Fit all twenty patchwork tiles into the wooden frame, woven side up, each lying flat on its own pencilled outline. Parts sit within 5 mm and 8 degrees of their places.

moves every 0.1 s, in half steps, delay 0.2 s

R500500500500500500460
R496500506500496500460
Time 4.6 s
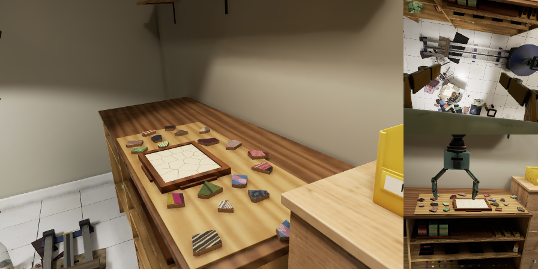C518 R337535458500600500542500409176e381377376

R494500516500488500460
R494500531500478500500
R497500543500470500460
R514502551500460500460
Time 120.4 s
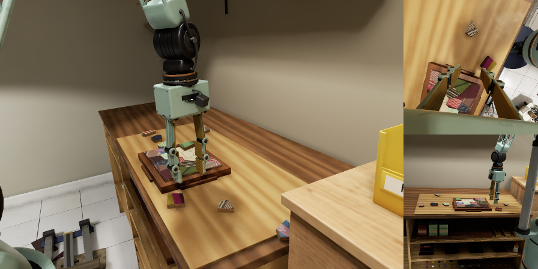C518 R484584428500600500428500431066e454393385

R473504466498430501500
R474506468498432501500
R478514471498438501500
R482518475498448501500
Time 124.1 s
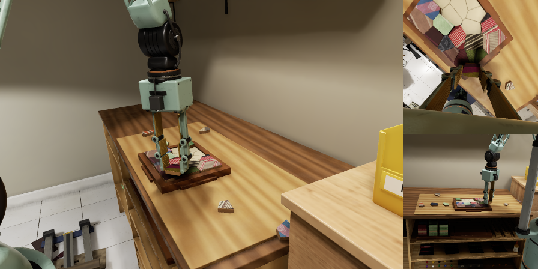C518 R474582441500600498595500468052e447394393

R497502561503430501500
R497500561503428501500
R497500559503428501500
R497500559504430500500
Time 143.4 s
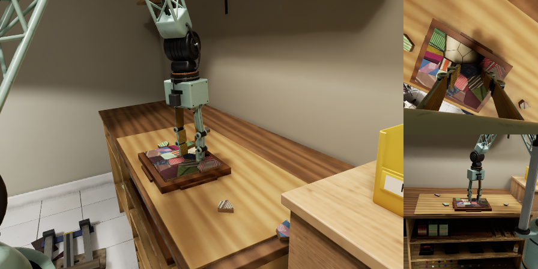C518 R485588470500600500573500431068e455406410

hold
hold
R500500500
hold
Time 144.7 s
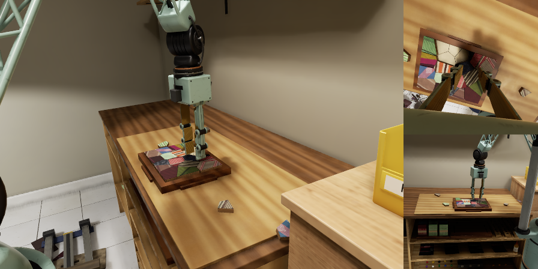C518 R489584464500600500553500415053e456403404

R557498400497570499500
R557500400497570499500
R557500400497570499500
R558500402495572498500
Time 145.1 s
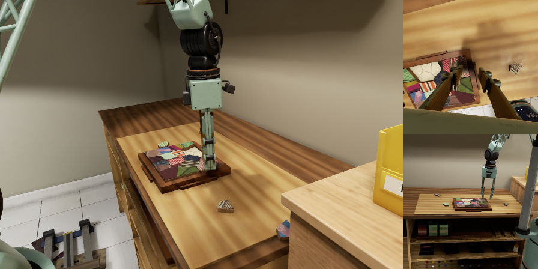C518 R502584441499600502496502400053e465398390

R557500400495572498500
R557502400495572498500
R557500400495570498500
R557500400495566498500
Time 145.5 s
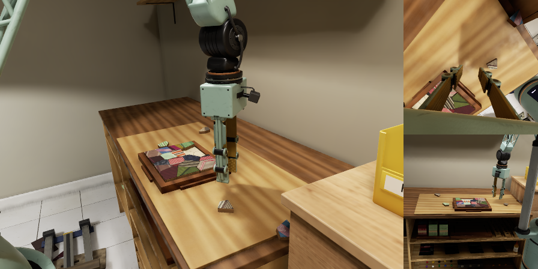C518 R514584421499600502446501416053e472397378

R557500400495558498500
R558500402495544498500
R560502401495528498500
R554506408495514498500
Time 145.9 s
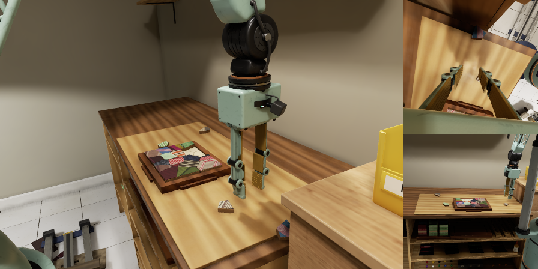C518 R526584400499600502414500449053e480396366

R546514423
R534520445
R521522466
R511518482
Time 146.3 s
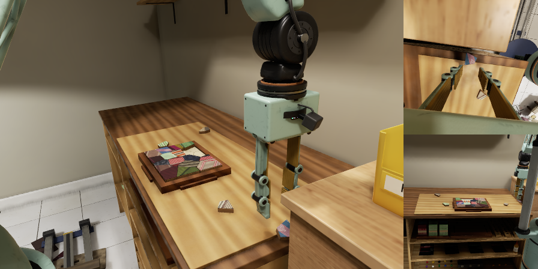C518 R536585383498600502409499458053e485397358

hold
hold
hold
R500512500
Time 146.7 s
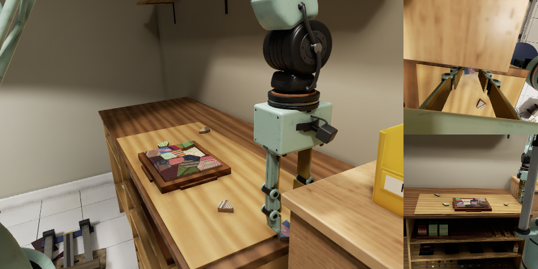C518 R539588378499600501410499457053e490399357

R500522500
R500526500
R500518500
R500514500
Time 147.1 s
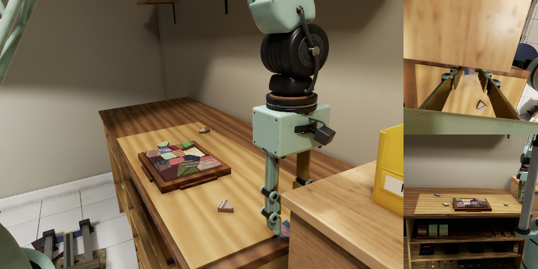C518 R539591379499600500410499457053e492401359

R500512500
R500510500
hold
hold
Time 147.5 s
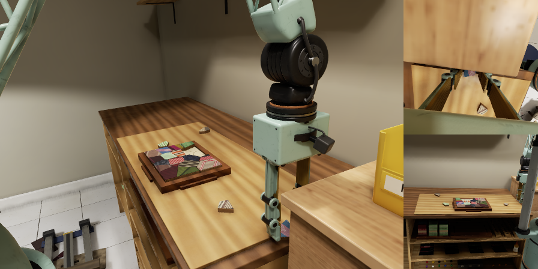C518 R539594379499600500410499457053e494402360

R500500500500500500460
R500500500500500500460
R500500500500500500460
hold
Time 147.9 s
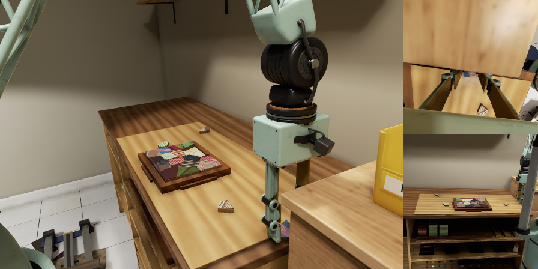C518 R539595379499600500410499457053e495402360

R500502500500500500460
R500502500500500500490
R500498500500500500490
R500484500500500500490
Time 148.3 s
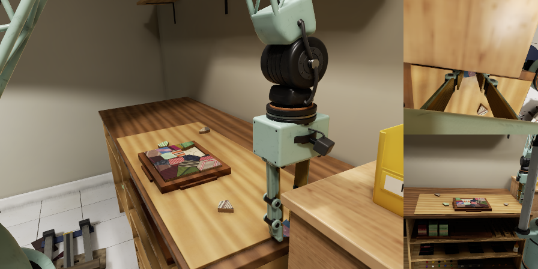C518 R539595379500600500410499457041e495402360

R498472501499500498500
R493470510494500496500
R490482522489500494500
R482494537481500493500
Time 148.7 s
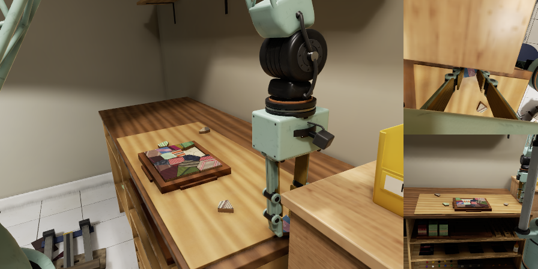C518 R539591379500600499410500457041e492401359

R478502548478498490500
R476504553477498489500
R474504554479500488500
R479506545482500491500
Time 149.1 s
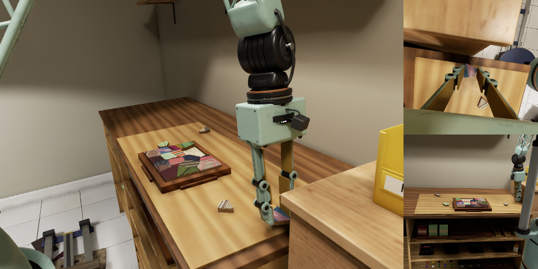C518 R535590387506599487410500457040e486400368

R485508534489500494500
R492508517
hold
hold
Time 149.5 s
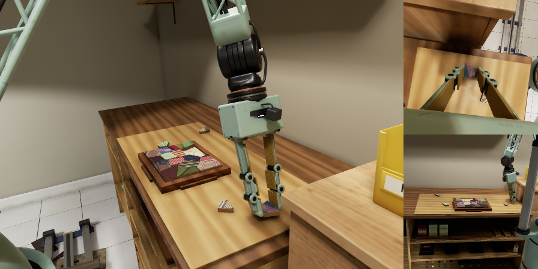C518 R531591395512596475410500457040e481403384

hold
R500502500
R500510500
R498518501
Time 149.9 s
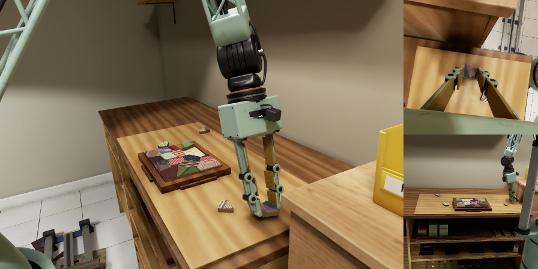C518 R531591395512596476410500457040e482403383

R498516501
R500508500500500500513
hold
hold
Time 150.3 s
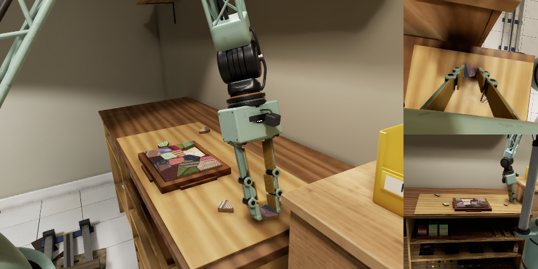C518 R531594395512596475410500457040e483405385

hold
R499500498
R498490496511500506500
R499478494523500511500
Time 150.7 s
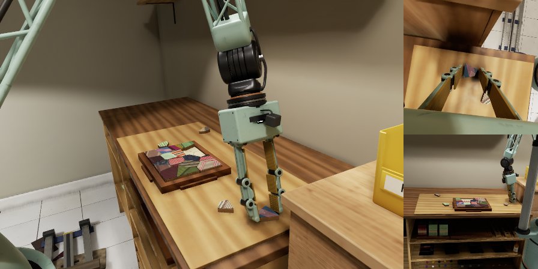C518 R531594395511596476410500457054e484405385

R502474490528500513500
R502480495528500513500
R503486496526500512500
R503490496517500508500
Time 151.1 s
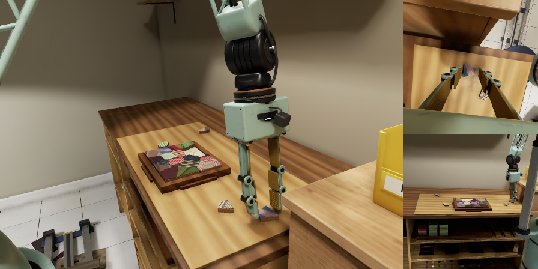C518 R531590394504600492410500457054e483400372

R502498499509500505500
hold
hold
hold
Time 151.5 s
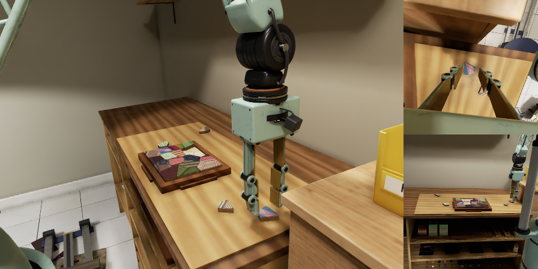C518 R531589394500600500410500456054e485399367

R504510498500498500500
R504520500500496500500
R504524500
R501516502
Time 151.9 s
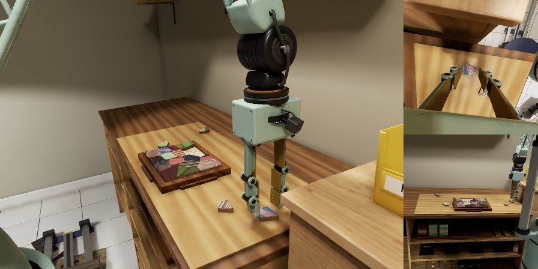C518 R531591394500600500411500455054e486400368

R500508500
R500504500500500500460
R500502500500500500460
R500500500500500500460
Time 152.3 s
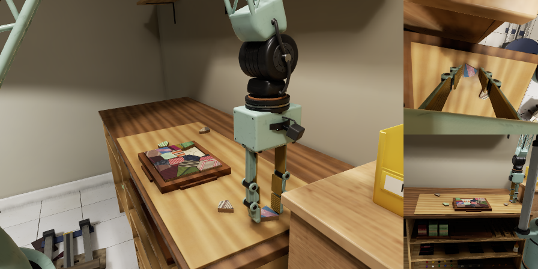C518 R532593394500600500411500455054e489402369

R500500500500500500460
R500500500500500500490
R500500500500500500490
R500498500500500500490
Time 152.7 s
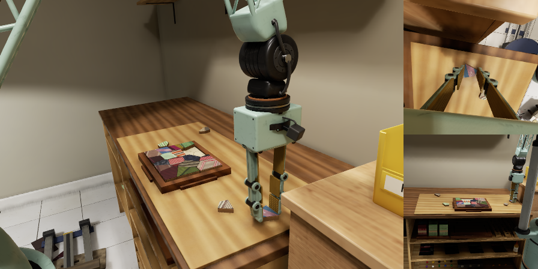C518 R532593394500600500411500455040e489402369

R500486500
R498470501500498500500
R494458511500490500500
R489458525500480500500
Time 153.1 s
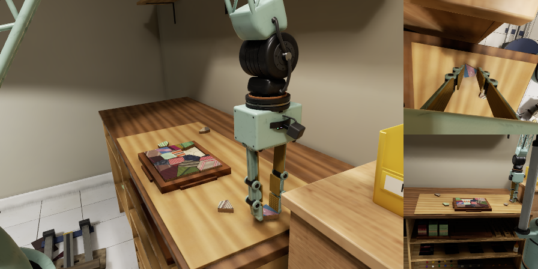C518 R531590394500600500411500454040e486400368

R481466544498468501500
R472474564500456500500
R465486585501450502500
R458490595501450502500
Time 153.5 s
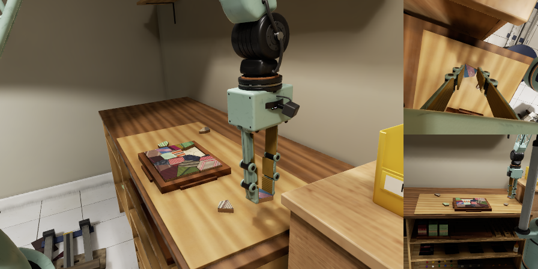C518 R529583400501600499420500439040e480397368

R458496599504450503500
R455498598504450503500
R455502598504450503500
R456502600504450503500
